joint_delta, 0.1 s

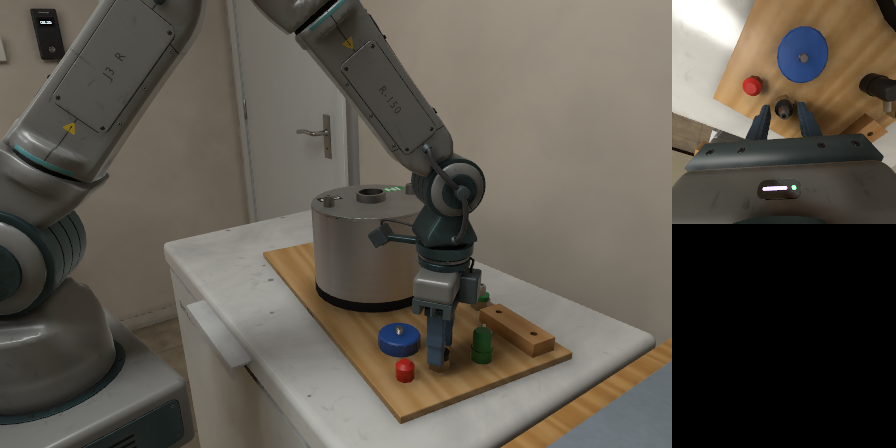R joints 37 34 2 109 -1 37 -145, 452 -280 43, 0 1 -100, 94 35 0, 39. Torso joints 534. Camera -22 -591 416, 65 69 -33, 72 -70 -4

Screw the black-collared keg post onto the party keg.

R500500500500500500500461
